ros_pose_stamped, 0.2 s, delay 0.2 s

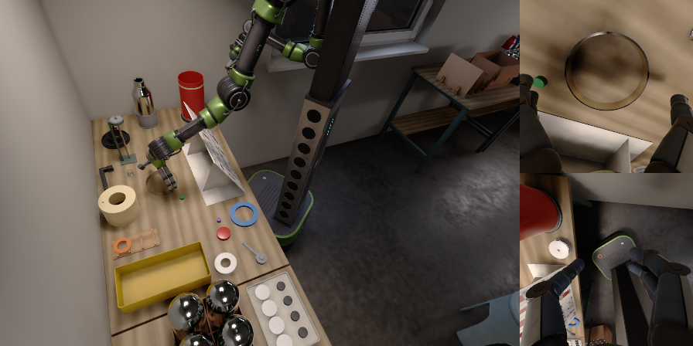R 411 -106 265, 0 0 -100, -44 -90 0, 63, tips 0 -41 146, 12 40 147, -12 40 147. L 376 551 56, 0 0 -100, 96 -27 0, 126, tips 0 97 131, 12 -98 132, -12 -98 132. Base. Camera -335 1091 1041, 27 -62 -74, -86 -50 11
right_pose: {position: {x: 0.4115, y: -0.1063, z: 0.2648}, orientation: {x: 0.974, y: -0.228, z: 0.000, w: 0.001}}
right_gripper: {position: 0.0635}
right_thumb: {thumb_x: 0.0000, thumb_y: -0.0407, thumb_z: 0.1455}
right_index: {index_x: 0.0115, index_y: 0.0398, index_z: 0.1467}
right_middle: {middle_x: -0.0115, middle_y: 0.0399, middle_z: 0.1467}
left_pose: {position: {x: 0.3760, y: 0.5505, z: 0.0557}, orientation: {x: 0.798, y: 0.603, z: -0.002, w: 0.001}}
left_gripper: {position: 0.1261}
left_thumb: {thumb_x: 0.0000, thumb_y: 0.0967, thumb_z: 0.1312}
left_index: {index_x: 0.0115, index_y: -0.0976, index_z: 0.1320}
left_middle: {middle_x: -0.0115, middle_y: -0.0976, middle_z: 0.1320}
base: {forward: 0.0000, left: 0.0000, turn_left: 0.000}

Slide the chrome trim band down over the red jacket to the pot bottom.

right_pose: {position: {x: 0.4117, y: -0.1060, z: 0.2648}, orientation: {x: 0.974, y: -0.228, z: 0.000, w: 0.001}}
right_gripper: {position: 0.0642}
right_thumb: {thumb_x: 0.0000, thumb_y: -0.0410, thumb_z: 0.1455}
right_index: {index_x: 0.0115, index_y: 0.0404, index_z: 0.1467}
right_middle: {middle_x: -0.0115, middle_y: 0.0403, middle_z: 0.1468}
left_pose: {position: {x: 0.3792, y: 0.5525, z: 0.0348}, orientation: {x: 0.798, y: 0.603, z: 0.001, w: 0.000}}
left_thumb: {thumb_x: 0.0000, thumb_y: 0.0886, thumb_z: 0.1361}
left_index: {index_x: 0.0115, index_y: -0.0877, index_z: 0.1377}
left_middle: {middle_x: -0.0115, middle_y: -0.0877, middle_z: 0.1377}
base: {forward: 0.0000, left: -0.0001, turn_left: 0.000}
